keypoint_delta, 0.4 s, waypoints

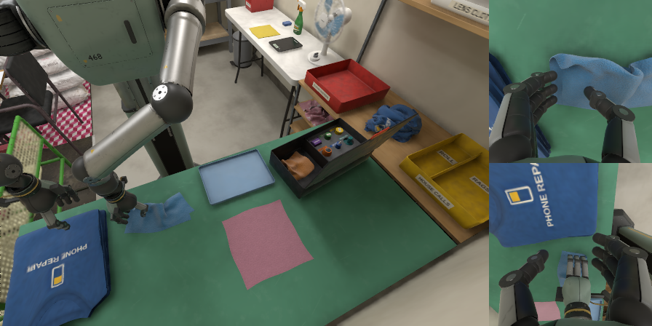R -551 642 281, 0 100 0, -36 0 93, 70, tips 0 -45 145, 23 42 147, 0 43 147, -23 43 147. L -415 787 335, -2 100 -2, 99 2 13, 42, tips 0 31 145, 23 -29 146, 0 -29 147, -23 -29 147. Base. Camera 820, 0 81 59, 100 0 0

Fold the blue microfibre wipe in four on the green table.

R500500500498500504501500496t500500500m500501500r500501500 L500515500500499501500500501t500500500i500500500m500500500r500500500 B500500500
